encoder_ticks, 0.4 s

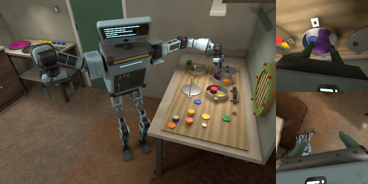R joints 23 122 17 95 124 -102 13, 379 -484 428, 0 0 -100, 0 -100 0, 110. L joints 121 114 -102 69 -85 71 -24, 194 821 118, 24 8 -97, -37 93 -1, 55. Torso joints 438. Base. Camera 1280 -378 973, -76 28 -58, 39 92 -7
2309,3438,2243,3125,3461,892,2200,110,3429,3344,884,2833,1081,2858,1773,55,438,0,0,2048

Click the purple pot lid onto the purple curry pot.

2308,3438,2244,3125,3462,892,2200,110,3442,3326,815,2802,1108,2798,1754,45,438,0,0,2048
